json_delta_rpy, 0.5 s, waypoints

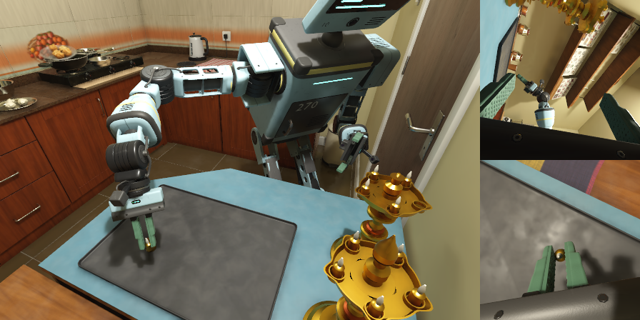R 427 -704 92, 47 -3 -88, -8 -100 -1, 14. L 348 -37 122, 53 -82 21, 2 26 96, 110. Base. Camera 858 -633 578, -77 31 -56, 38 93 -1

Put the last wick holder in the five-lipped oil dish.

{"right": {"position": {"x": 56.1, "y": 122.3, "z": 79.9}, "rotation": {"roll": 0.1, "pitch": 0.1, "yaw": 0.1}, "grip": 0.00}, "left": {"position": {"x": 0.0, "y": 0.1, "z": -0.1}}, "base": {"forward": -0.1, "left": 0.0, "turn_left": 0.0}}
